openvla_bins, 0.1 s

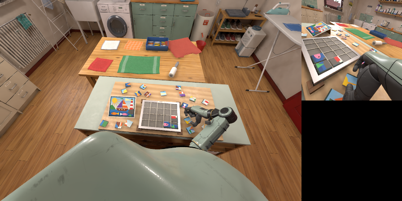R 269 136 831, -31 65 70, -40 -76 52, 28, tips 22 23 129, 22 89 131, 8 53 89, -13 49 80. Base. Head 46 55. Camera 796, 0 -57 -82

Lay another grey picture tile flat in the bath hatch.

128 130 131 128 128 128 63 128 128 128 128 128 128 128 128 128 128 128 128 128 128 128 128 128
